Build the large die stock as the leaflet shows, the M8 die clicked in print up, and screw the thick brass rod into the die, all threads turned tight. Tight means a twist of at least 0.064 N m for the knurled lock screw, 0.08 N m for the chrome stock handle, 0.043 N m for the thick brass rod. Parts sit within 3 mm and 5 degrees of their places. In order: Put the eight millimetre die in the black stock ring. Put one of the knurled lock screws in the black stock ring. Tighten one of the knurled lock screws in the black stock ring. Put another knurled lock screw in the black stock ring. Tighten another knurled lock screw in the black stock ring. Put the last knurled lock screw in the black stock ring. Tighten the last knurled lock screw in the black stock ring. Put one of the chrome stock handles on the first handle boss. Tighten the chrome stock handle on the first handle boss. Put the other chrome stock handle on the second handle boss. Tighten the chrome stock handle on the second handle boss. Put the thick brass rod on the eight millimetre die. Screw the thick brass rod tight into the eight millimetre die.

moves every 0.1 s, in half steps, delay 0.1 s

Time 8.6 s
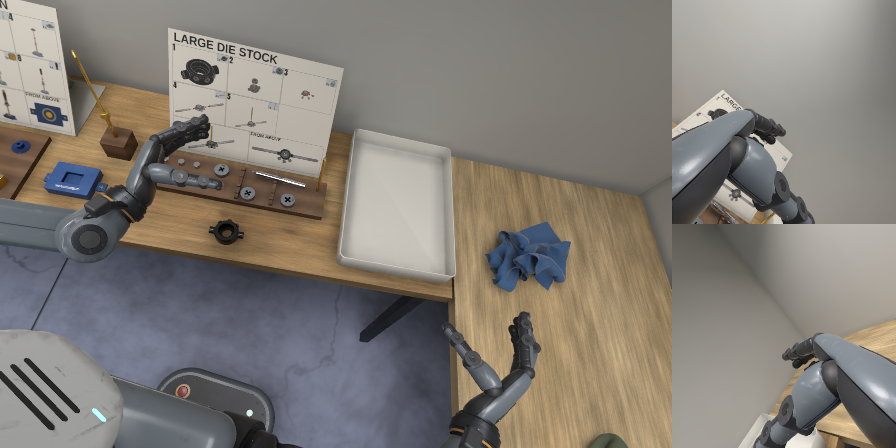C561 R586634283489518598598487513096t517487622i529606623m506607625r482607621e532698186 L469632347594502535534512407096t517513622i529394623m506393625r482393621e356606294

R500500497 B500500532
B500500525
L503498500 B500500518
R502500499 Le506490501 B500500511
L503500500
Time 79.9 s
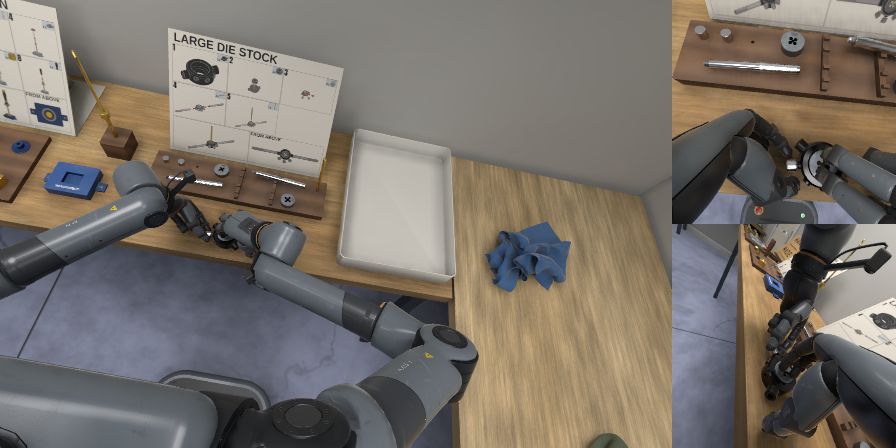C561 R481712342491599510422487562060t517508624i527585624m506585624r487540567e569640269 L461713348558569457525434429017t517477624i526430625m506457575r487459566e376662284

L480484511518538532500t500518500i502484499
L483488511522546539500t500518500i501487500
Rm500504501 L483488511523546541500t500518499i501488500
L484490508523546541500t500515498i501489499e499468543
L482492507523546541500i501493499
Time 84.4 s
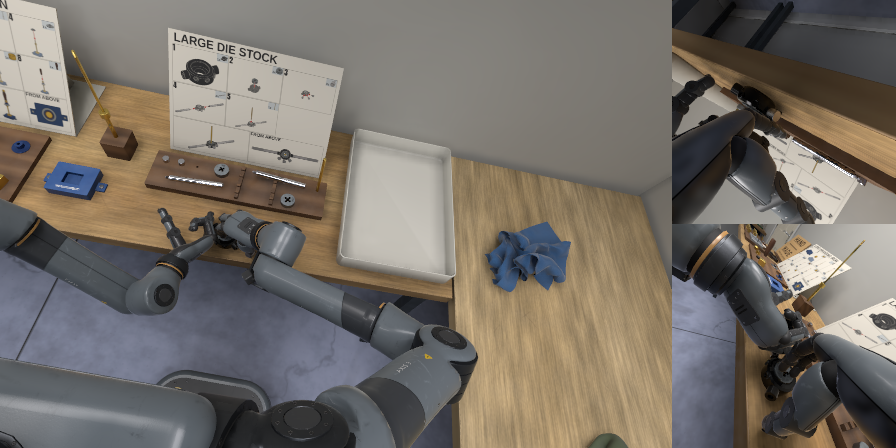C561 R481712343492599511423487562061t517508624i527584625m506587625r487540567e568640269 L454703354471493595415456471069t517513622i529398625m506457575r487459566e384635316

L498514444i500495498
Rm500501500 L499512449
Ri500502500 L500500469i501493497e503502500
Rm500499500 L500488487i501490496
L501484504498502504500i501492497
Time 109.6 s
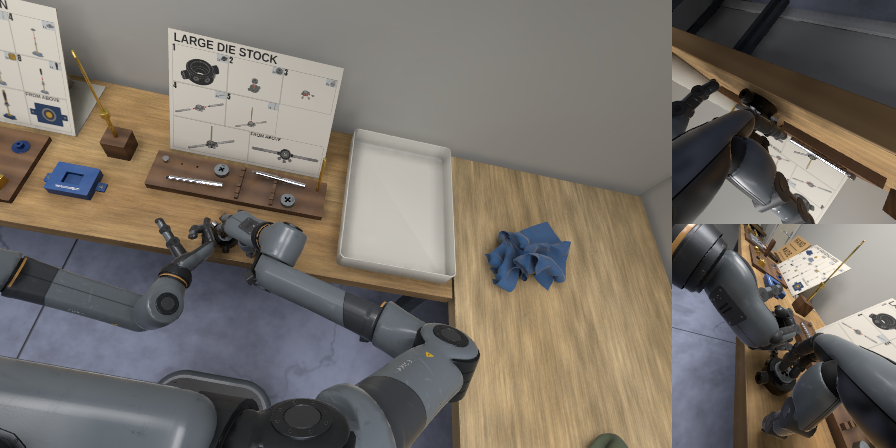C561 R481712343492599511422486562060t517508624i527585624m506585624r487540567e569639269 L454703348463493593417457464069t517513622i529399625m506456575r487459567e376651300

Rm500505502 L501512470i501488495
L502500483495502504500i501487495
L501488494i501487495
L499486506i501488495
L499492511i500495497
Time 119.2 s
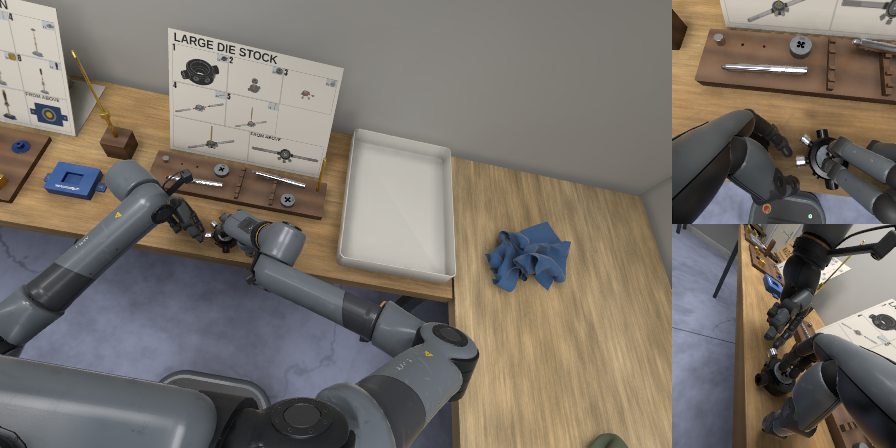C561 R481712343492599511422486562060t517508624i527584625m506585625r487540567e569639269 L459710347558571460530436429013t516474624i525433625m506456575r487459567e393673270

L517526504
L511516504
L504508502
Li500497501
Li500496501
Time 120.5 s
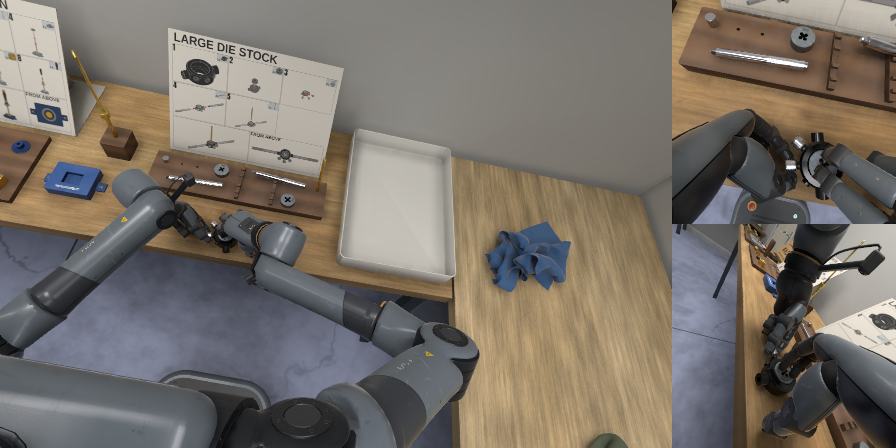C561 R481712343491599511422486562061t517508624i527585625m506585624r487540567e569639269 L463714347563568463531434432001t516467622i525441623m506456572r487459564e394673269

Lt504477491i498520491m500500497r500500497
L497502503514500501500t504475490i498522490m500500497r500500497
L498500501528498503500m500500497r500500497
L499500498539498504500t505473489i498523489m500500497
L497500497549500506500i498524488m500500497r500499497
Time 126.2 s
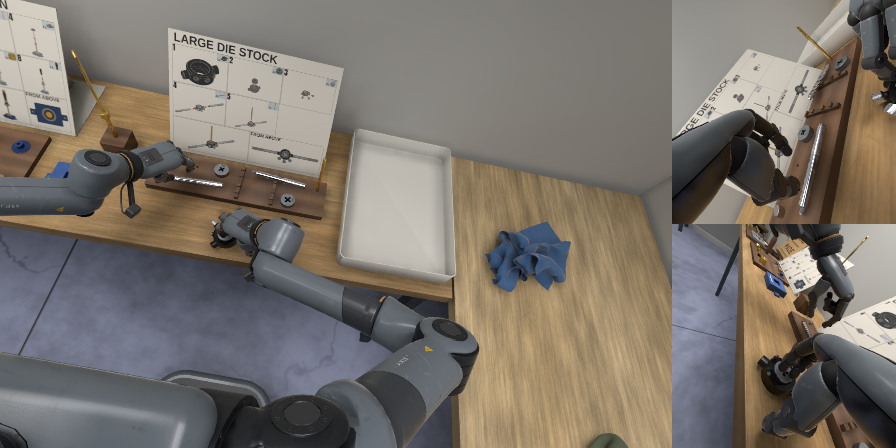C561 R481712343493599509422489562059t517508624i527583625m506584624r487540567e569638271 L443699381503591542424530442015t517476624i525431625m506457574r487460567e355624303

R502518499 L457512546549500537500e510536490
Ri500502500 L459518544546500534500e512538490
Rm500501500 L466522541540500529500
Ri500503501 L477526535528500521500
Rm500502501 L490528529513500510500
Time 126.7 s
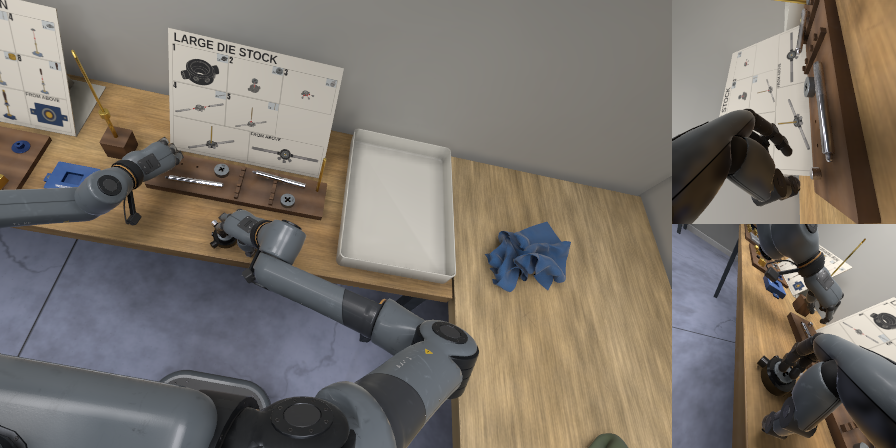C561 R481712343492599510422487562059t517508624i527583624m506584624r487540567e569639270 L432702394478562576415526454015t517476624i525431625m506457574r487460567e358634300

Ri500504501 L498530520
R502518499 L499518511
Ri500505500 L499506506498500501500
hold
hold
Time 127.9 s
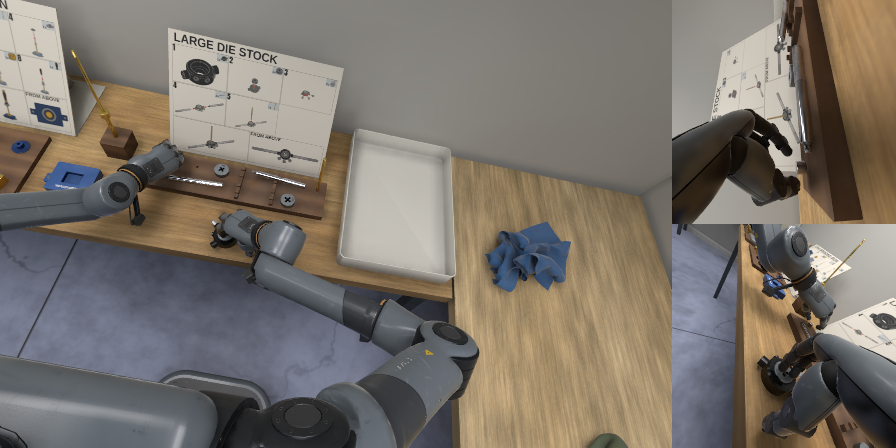C561 R481712343491599510422487562060t517508624i527584625m506586625r487540567e569639270 L431709397476558578414525455015t517476624i525431625m506457574r487460567e363639301

L499512506
Ri501508500 L498506504
R500522500
Rm500498500 Lt501494500i500504500
Ri501508500 Li499510500
Lt501494500i499511500
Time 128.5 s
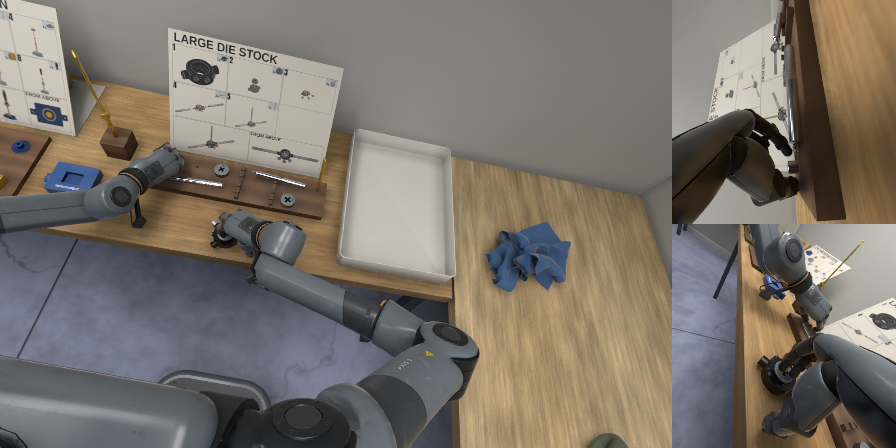C561 R481712343491599511422486562060t517508624i527584625m506586624r487540567e569639270 L431711397476558578414526455014t516475624i525432625m506457574r487460567e364640301

Ri501509500 Lt501495500i500505500
Lt501495500i500504500
Lt501498499i500503499
Rm500497500 Lt501495498i500508497m500500499r500500499
Ri501510500 Lt501494498i499509497m500500497r500500497
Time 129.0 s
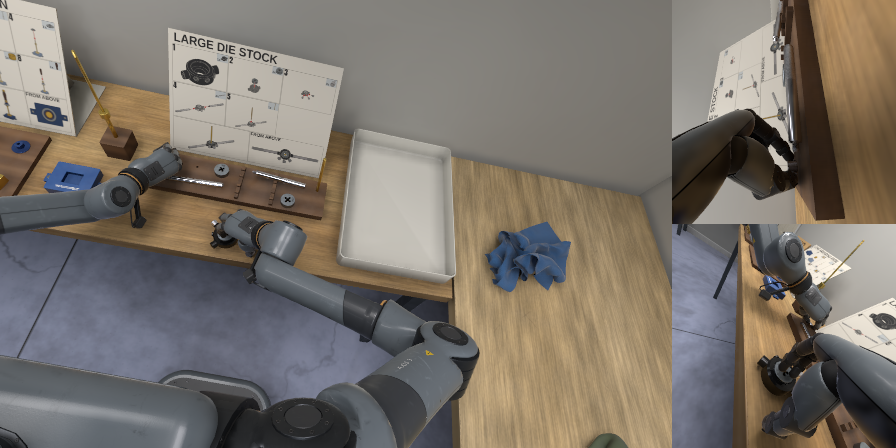C561 R481712343491599510422486562060t517508624i527584625m506586624r487540567e569639270 L431711397476558578414526455004t516468624i525440626m506457574r487460567e364641301

Lt501496499i500505499
Li500504499m500500497r500500497
Lt501495499m500500497r500500497
Lm500500497r500500497
Ri501511500m500496500
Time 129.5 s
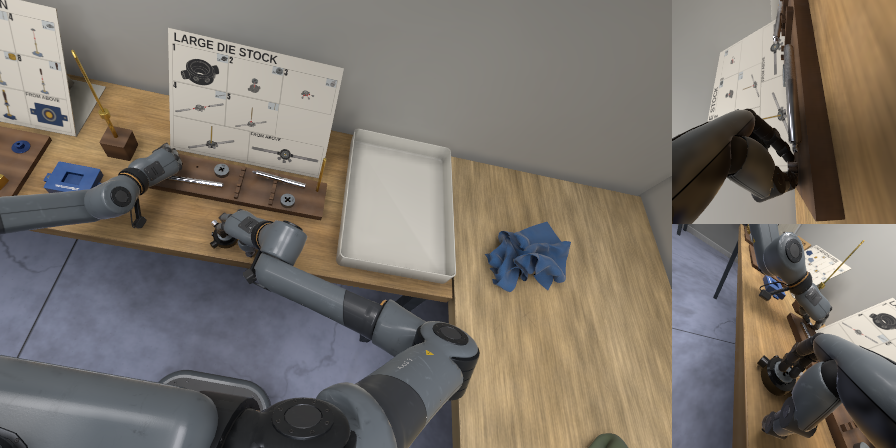C561 R481712343491599510422486562060t517508624i527584625m506586624r487540567e569639270 L431711397476558578414526455004t516469624i524442625m506457570r487460563e364641301

hold
hold
Ri500503500 L498492504
Ri499493500m500498502 L500478503m500499499r500499499
Ri499491500 L500466503t500496499
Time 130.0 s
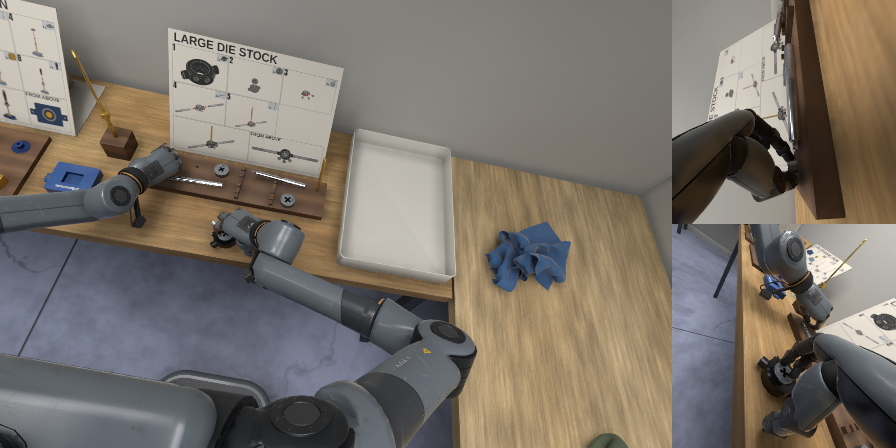C561 R480712343492599511422487561064t517508624i528594625m506583623r487540567e568639270 L430710397476558578415526455003t517469624i525441625m506457569r487460561e363640301

Rm500500503 L501462502
Ri499494500 L508466488493492488500e483480498
Ri499494500 L514472470480480472500e482484494
Ri499494500m500502503 L520482455472472463500e483492488
L522488448469468456500e486498486
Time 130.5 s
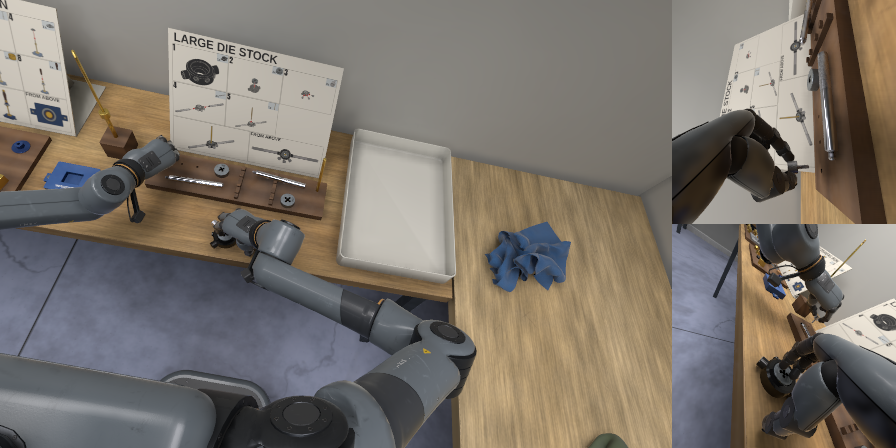C561 R480712343492599511422487561060t517508624i527587625m506583624r487540567e568639270 L432701394477566572421531447004t516469623i525442625m506456568r487459560e359635300

Ri499495500m500503503 L522492448467468454500t502495499i500506498
L521496449466466456500t502496499i500505498
Rm500503502 L522502448466466456500
L522506448467468454500t501495498
L521510449467468454500t501495499i500504499e492516478
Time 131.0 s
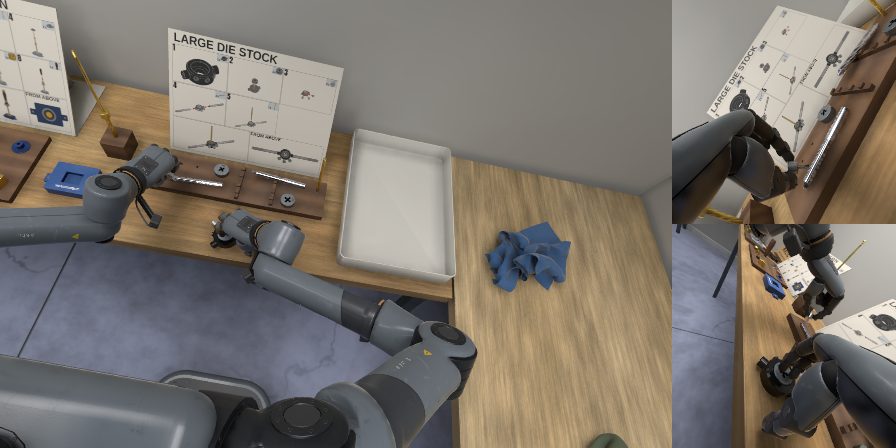C561 R480712343492599511422487562059t517508624i527584625m506583625r487540567e568639270 L438699378494591541457535417004t516469624i524442625m506456568r487459560e355637295

Rm500504502 L519516448466466456500e494516477
L519522448466466456500e494522471
Rm500504502 L519526448467468454500t501496499e496528464
Rm500505502 L518532446466468456500e497530458
L518534446466468456500e498530457
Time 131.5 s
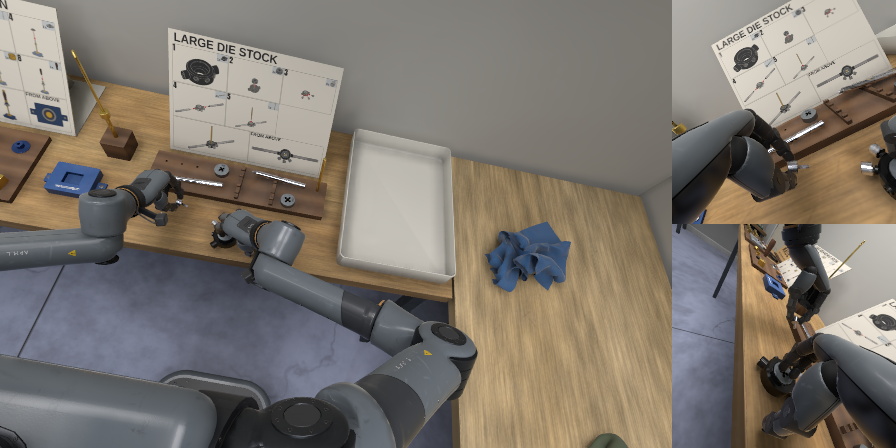C561 R480712343492599511422486562059t517508624i527584625m506584625r487540567e568639270 L445704361528595513498515401004t516469623i525442625m506456568r487459560e353642287

Ri500498501 L519534451468470459500e500530456
Rm500505502 L520532455474472465500e504530458
Rm500506501 L524530472484482477500
Ri500499500 L528530490492492491500
L530522501497498497500
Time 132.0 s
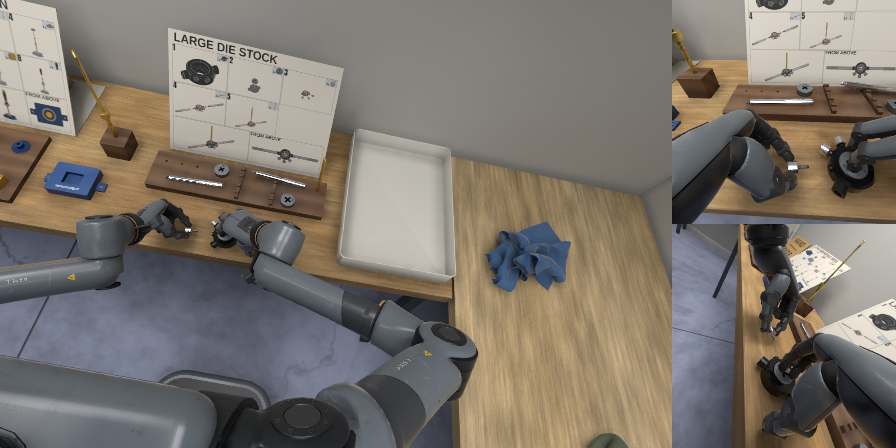C561 R480712343492599511422486562060t517508624i527585625m506584625r487540567e568639270 L451712348558582501524484404004t516469623i524442625m506456568r487459560e355651276

R503524497495500494500 L527512504
L515504503
Ri500498500
R502522499 L500500503
hold
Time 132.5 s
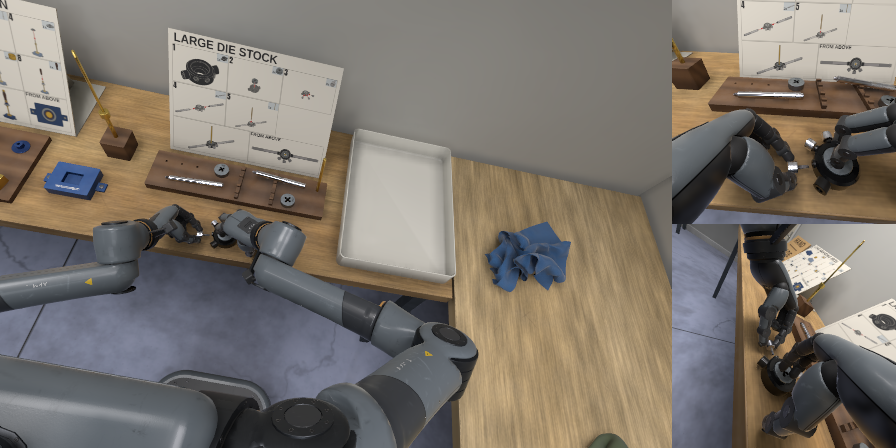C561 R480712343491599511422486562061t517508624i527585625m506585624r487540567e569639269 L457714348559581501525483405004t516469623i525442625m506456568r487459560e359655276

hold
L502500506500498503500
L505500509499498506500
L504500507
Ri500497500m500506502
hold
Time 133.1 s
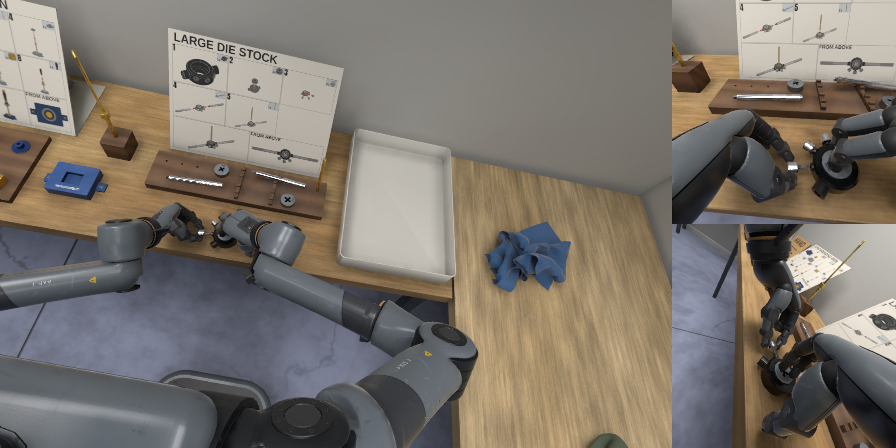C561 R480712343492599511422486562060t517508624i527585625m506585624r487540567e569639269 L458714349557582501526484405004t516469623i524442625m506456568r487459560e360655278

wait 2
L501502502
L504502502
L507502502
L508502504
L511502504
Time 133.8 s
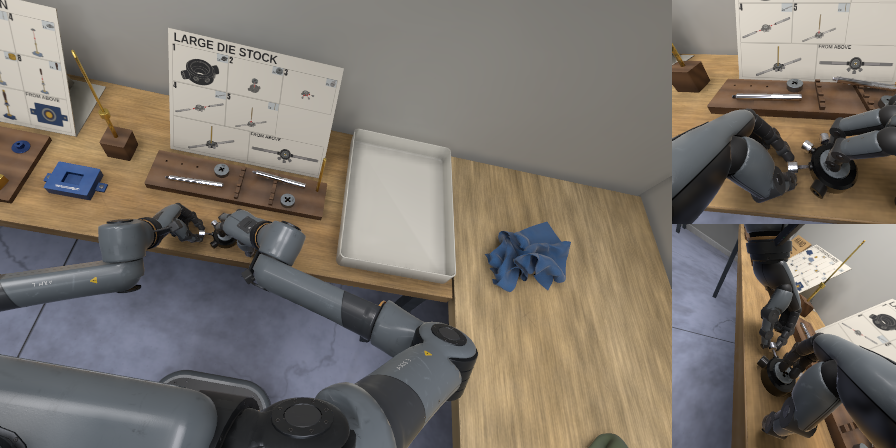C561 R480712343492599511422487562060t517508624i527585624m506585624r487540567e568639269 L458714348557582501526484405004t516469623i525442625m506456568r487459560e361656278

Rm500507502 L513502503
L513502503
hold
hold
hold
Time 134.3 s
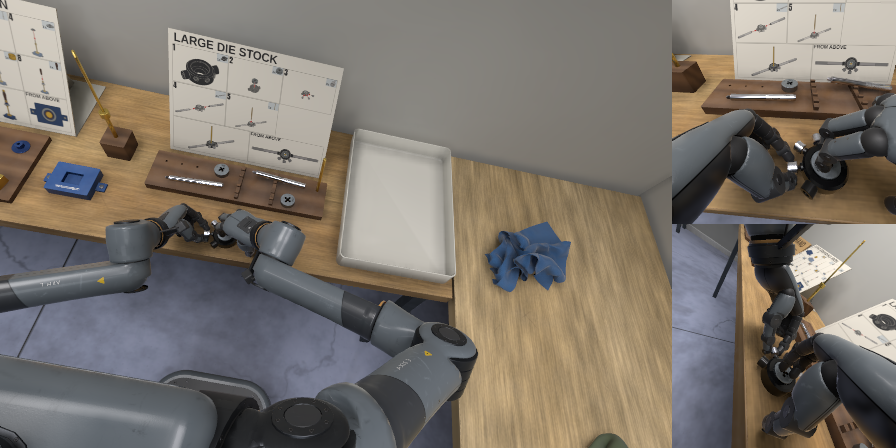C561 R480712343492599511422487562060t517508624i527585624m506585624r487540567e568639269 L461714348557582501526484405004t516469623i525442625m506456568r487459560e363657279

L501502502516500500500
Ri500497501 L502504499533498502500e505520462
Rm500508502 L500504497547498500500
L501504494555500501500t502494499i499506498m500500499
L501506494550500501500t503492498m500500498r500499499e517526445
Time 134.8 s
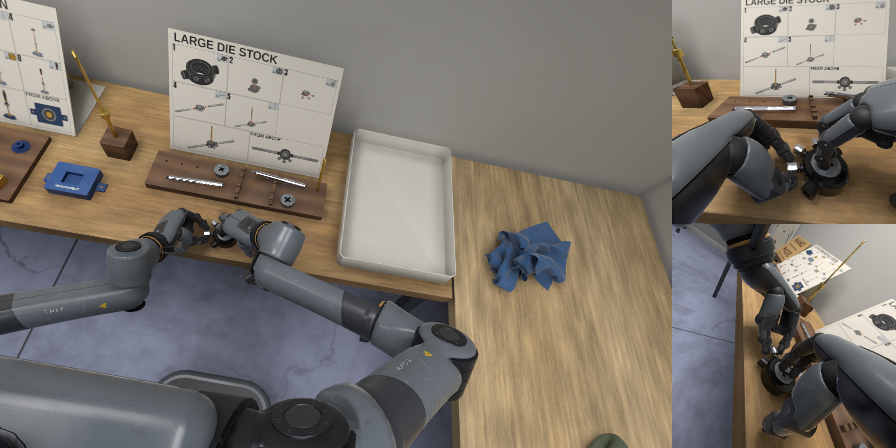C561 R480712343492599511422486562060t517508624i527585625m506585625r487540567e568639269 L461713349556579524527510404004t516470623i524442625m506456568r487459560e364661271

L502508496538502499500t502494498i500505498
Ri500497500m500507501 L502508499523502499500t500499500i500502500m500500501r500500499
Lt499502500i500500499r500501501
Lt499503501i500499500
Lt500503500
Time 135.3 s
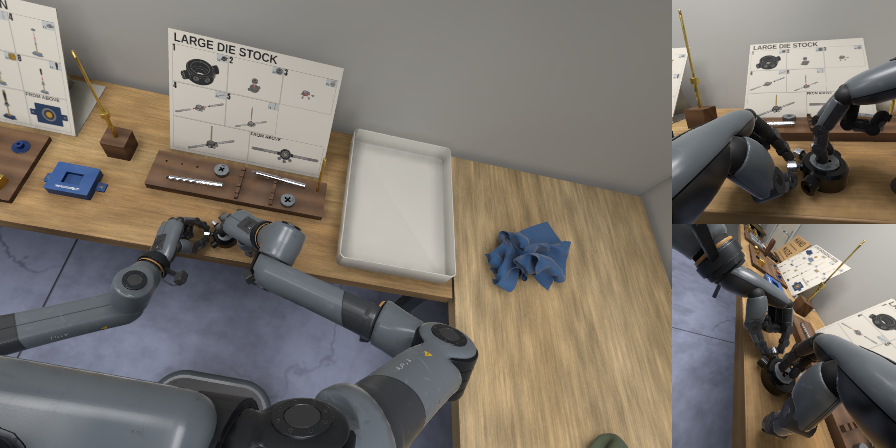C561 R480712343492599511422486562060t517508624i527585625m506585625r487540567e569639269 L461714348555571543527533410005t516469623i525440625m506456567r487459559e367664263

Ri500497500 Lt500504500i500498500
Lt500507500i501495500m500500501r500500501
Lt500507501i501493500m500501504r500501504
Lt500507501i500495500m500500505r500501505
Ri500497500 Lt500507501i500498500m500500505r500501505
L498502504t500509501i500498500r500500503
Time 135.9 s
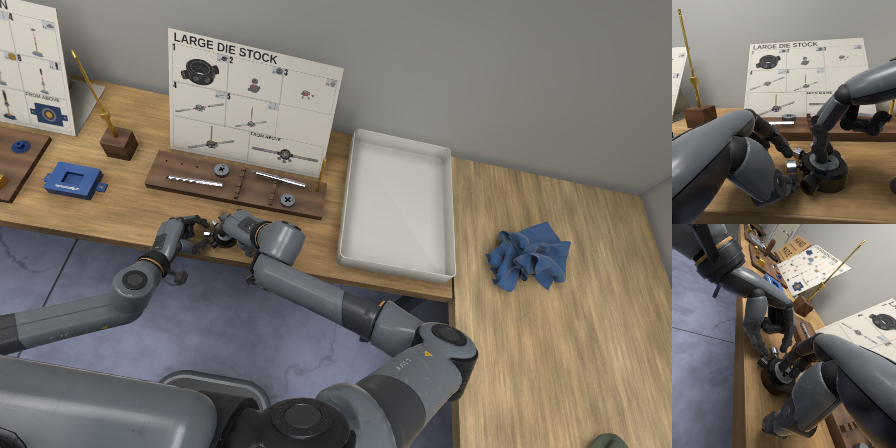C561 R480712343492599511422486562060t517508624i527585625m506585625r487540567e569639269 L461714348556571543527533410012t517473623i525434625m506456571r487460563e367664263

L488490505500500503500t500516500i501492500m500500502
Ri500496500m500508501 L480476504502502509500t499523499i501487500
L484472508509508526500t499519499i501484500m500500501
L492476512516514544500t500514500i502483500
L499476514518518553500t500512501i502482500e489484540
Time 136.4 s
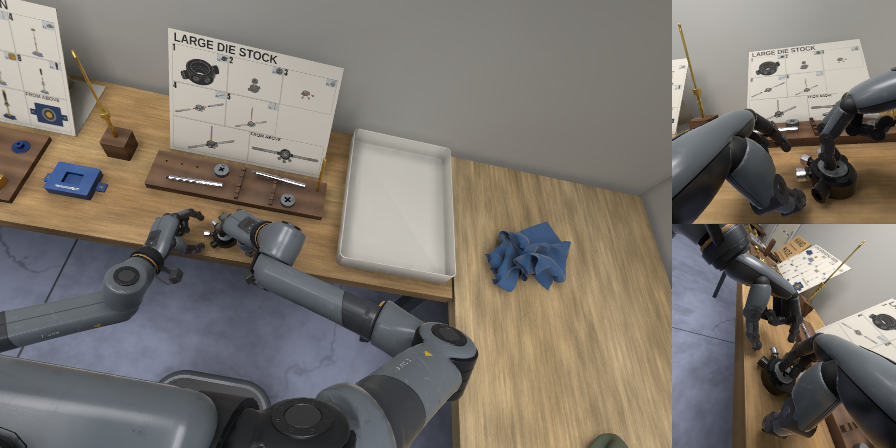C561 R480712343492599511422487562060t517508624i527585625m506585624r487540567e568639269 L458709348550575544521539410039t517494623i526421625m506456574r487460566e363662263

L499476514517520558500t501512500i502482500e491482546
L499478514517520558500t500511498i501485498e497484541
L497480513517518558500e501484538
L497482513517518558500e502486540
L497484513518520560500i500498500e503486539
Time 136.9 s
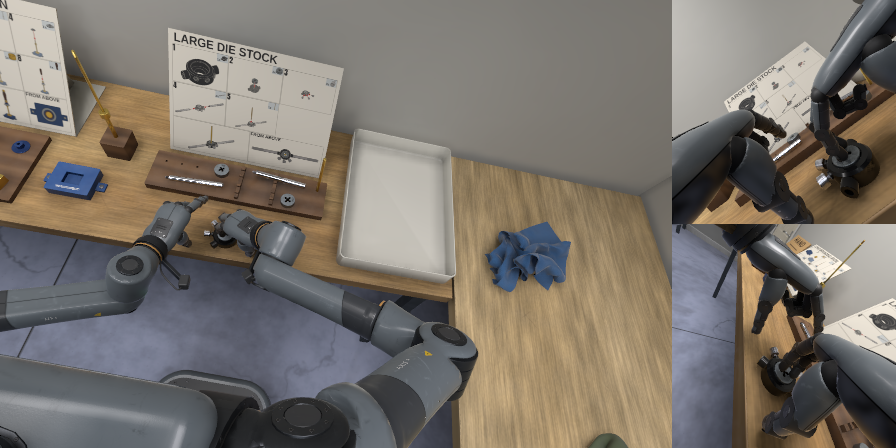C561 R480712343492599511422487562060t517508624i527585625m506585624r487540567e568639269 L456703351514584552479554418068t517511622i529396624m506456575r487460566e362658274

L497486513518520560500e504486536
L497488513519520557500e508486535
L497492513519518557500e508488535
L497496513517518558500
L497498513517518558500
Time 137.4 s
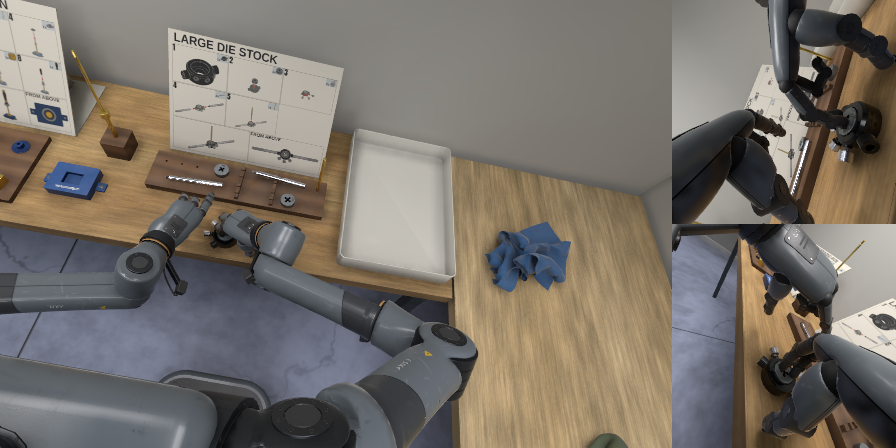C561 R480712343492599511422487562060t517508624i527585625m506585624r487540567e569639269 L455699354480570568437544436071t517513622i529394624m506456575r487460566e363654284

Ri500495500 L495500512517520558500
L495502512517520558500
Rm500508502 L495506512517518558500e509484529
L493508511517518558500e510484528
L492510512519518557500e508486525
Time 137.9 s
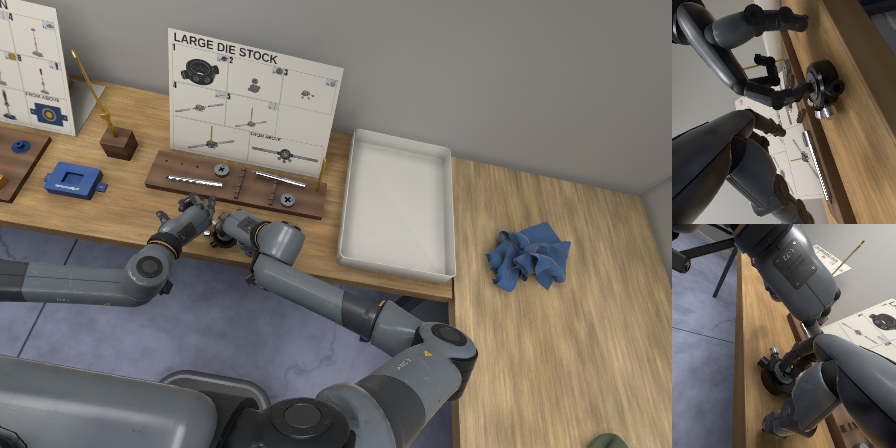C561 R480712343492599511422487562060t517508624i527585624m506585624r487540567e569639269 L453698357462539584411509455071t517513622i529395624m506456575r487460566e366651292

L492510512517520558500
L491510515516518557500
L490510513515518553500
L493510511513516547500
L506514508509510529500
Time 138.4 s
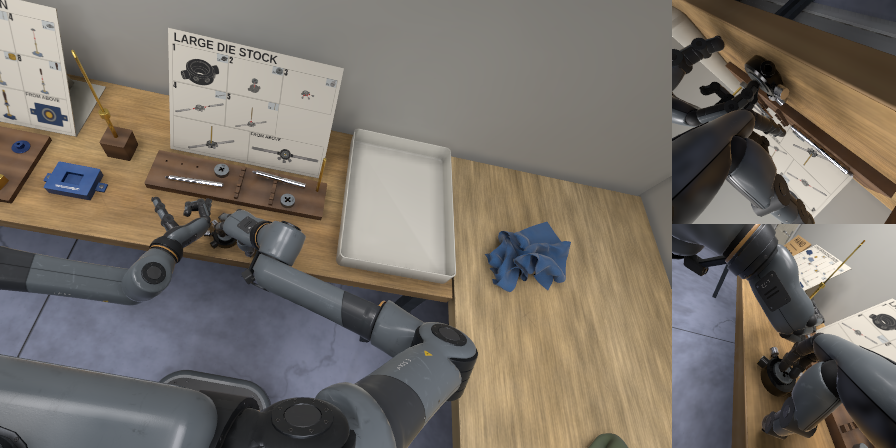C561 R480712343492599511422487562060t517508624i527585624m506585624r487540567e569639269 L451699360466502594411465469071t517513622i529395624m506456575r487460566e367647298

Rm500509502 L518522506505504512500
L514530504
Ri500495501 L505532503
L502522499e510504502
L502512493r500500501
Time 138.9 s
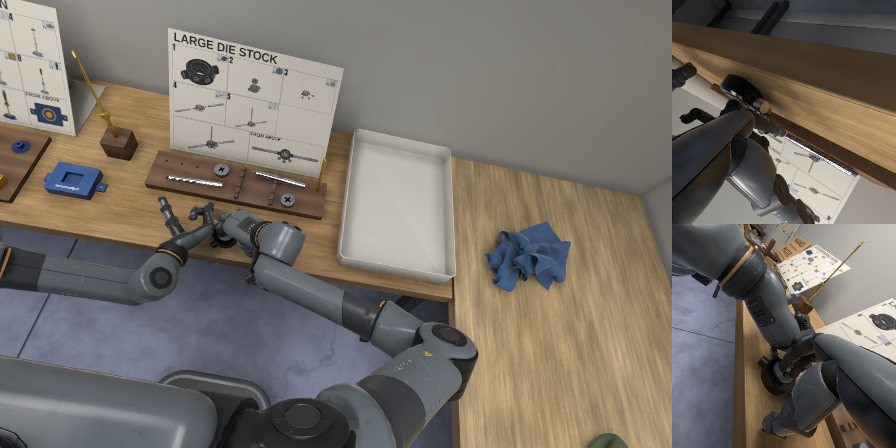C561 R481712343492599511423486562061t517508624i527585625m506585625r487540567e569639269 L453703361471493596415455471071t517513622i529395624m506456575r487460566e371649299

L503512479
L502512462
L502512449i500497499
L501514445
Ri500495500 L501514448i500495498
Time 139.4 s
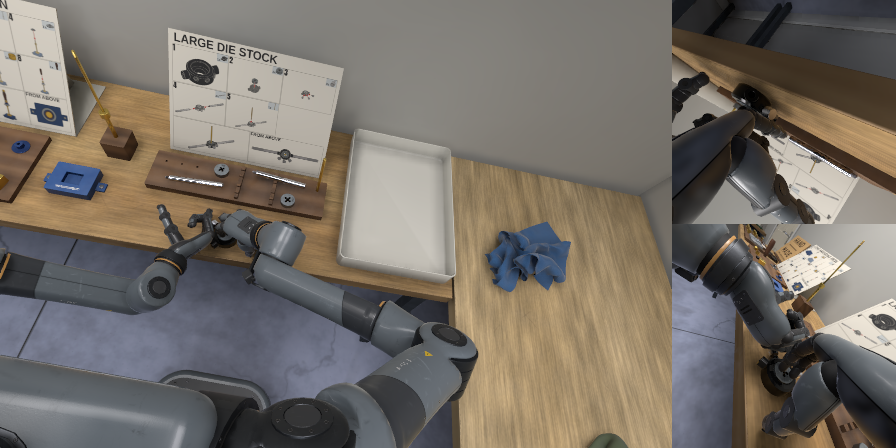C561 R480712343491599511423486562060t517508624i527585625m506586625r487540567e569639269 L453703355471494595415456471069t517513622i529398625m506456575r487460567e371650297

L501514450i501494498
Ri500496499m500504500 L501514460i501492497
Rm500503500 L501510470i501490496
Rm500502500 L498500481i501490496e496496501
Rm500501500 L496488493i501490496
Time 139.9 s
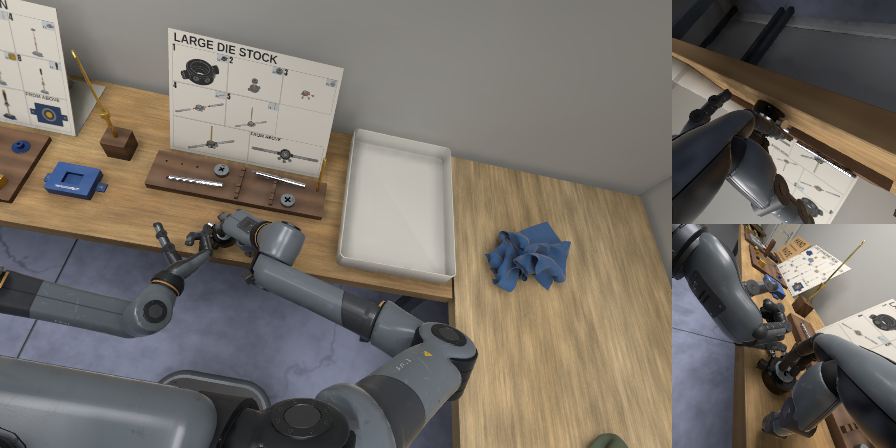C561 R480712343491599511422486562062t517508624i527585624m506589625r487540567e568639269 L454703344470493595415457470069t517513622i529399625m506456575r487460567e370653293

Rm500500501 L497484505i501491496
Ri500496501m500500501 L500490513i500497499
Rm500499501 L500498510i500501500
R506522498i500497501 Li500502501
Rm500498501
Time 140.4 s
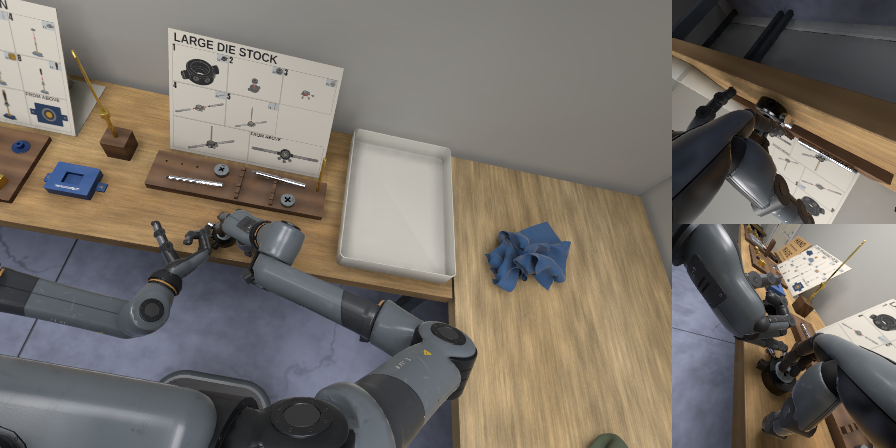C561 R480712343491599511422486561061t517508624i527584624m506588625r487540567e568639270 L454700344471493595415455471072t517513622i529393623m506456575r487460567e369651294

Rm500498500
Rm500497500
Ri500498501m500497500
Rm500496500
Ri500499501
Ri500499500m500496500
hold
Ri500500499
hold
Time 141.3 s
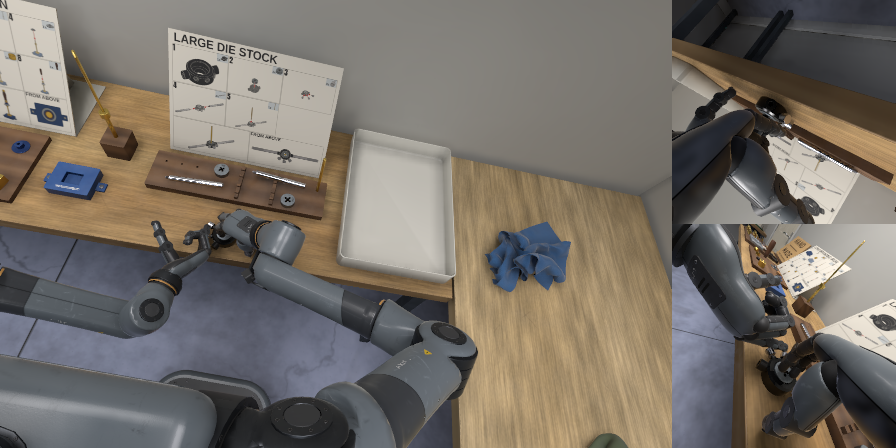C561 R480712343491599511422486561060t517508624i527583625m506586625r487540567e568639270 L453700344471493595415455471071t517513622i529395624m506456575r487460567e369651294

Rm500496499
Ri500501501
hold
Rm500496500
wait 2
Rm500499501
hold
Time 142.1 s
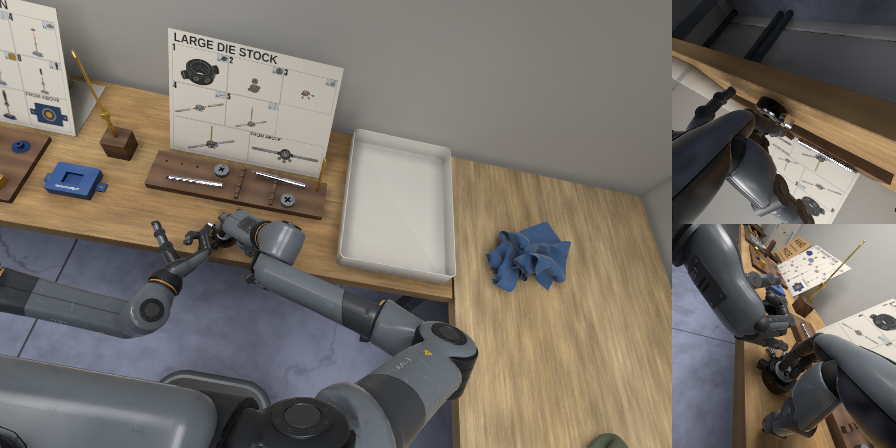C561 R480712343491599511422486561059t517508624i527584625m506583624r487540567e569639270 L454700344471493595415455471071t517513622i529395624m506456575r487460567e369651294

Ri500501501m500500501
hold
Rm500501501
Ri500501500
hold
Rm500501501
Rm500502501
hold
Ri500501500
Rm500503501
hold
hold
Rm500503501
hold
Rm500504501
hold
hold
Rm500504501
hold
hold
Rm500505502
hold
hold
hold
Ri500499500
hold
Rm500506502
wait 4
Rm500507501
hold
Rm500507502
Rm500507502
hold
Ri500498501
Rm500508502
hold
hold
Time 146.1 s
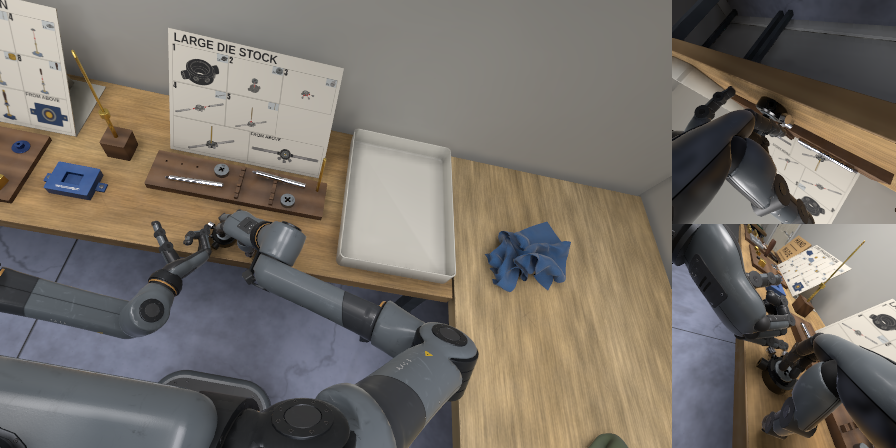C561 R480712343492599511422486561061t517508624i527586625m506585625r487540567e569639269 L454700344471493595415455471071t517513622i529395624m506456575r487460567e369651294

hold
Ri500497500
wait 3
Ri500497500
hold
L499502508500492500500
L500502516500480500500
Rm500508502 L500504518498472501500
L498504517498472501500
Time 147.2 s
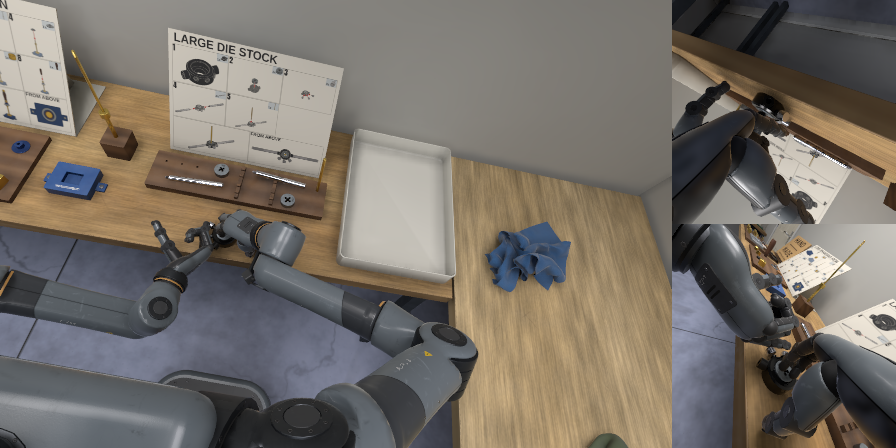C561 R480712343492599511422486562060t517508624i527585625m506585624r487540567e569639269 L453700346462493592419455463071t517513622i529395624m506456575r487460567e371654294

Ri500497500 L494504531500480500500
Rm500509502 L487506557
L487514560
Ri500496500 L491524533
L498524510
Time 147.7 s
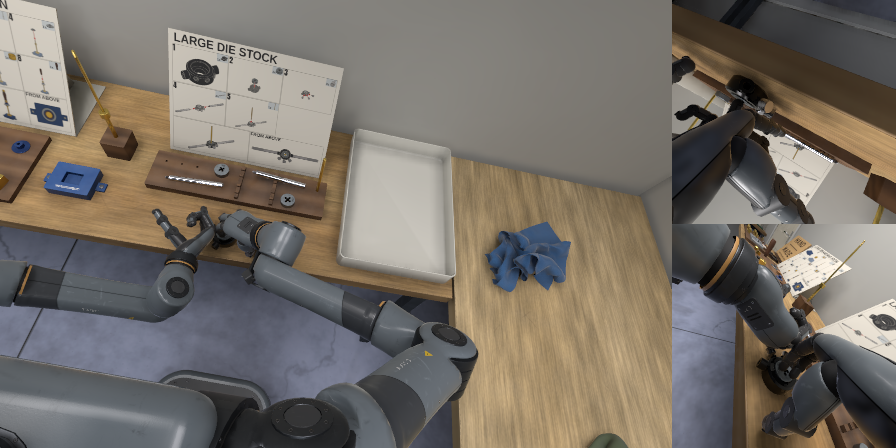C561 R480712343492599511422486562060t517508624i527585625m506585625r487540567e569639269 L451702356451493587424455453071t517513622i529395624m506456575r487460567e377656294

L503516500r500500499
L507514489e508504501
L511512473
L514512457i500497499
L515514449
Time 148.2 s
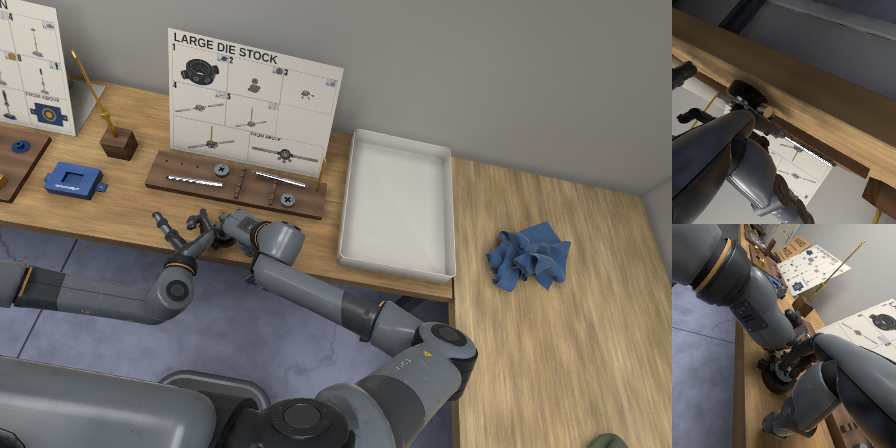C561 R480712343492599511422486562060t517508624i527585625m506585625r487540567e569639269 L451703353451494587423456453069t517513622i529398625m506456575r487460566e377656294

Rm500507501 L515514446498500504500i500495498
Ri500497500m500505501 L514516447
Rm500504501 L510514455i501493498
Rm500502501 L506514464i501492497
Rm500501501 L502506475i501490496
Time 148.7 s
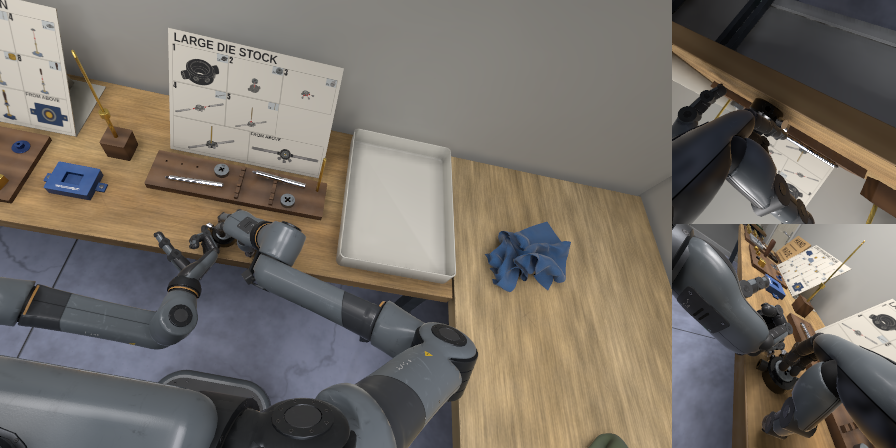C561 R480712343491599511422486562063t517508624i527585624m506590625r487540567e568639269 L454703342450493586424457452068t517513622i528400626m506456575r487460566e379660290

Rm500500501 L501494486i501488496
Rm500499500 L500488500i501489496
Rm500498500 L500490510i501492497
Rm500498500 L494496528i500499499
Rm500497500 L486500555i499505502e493480524
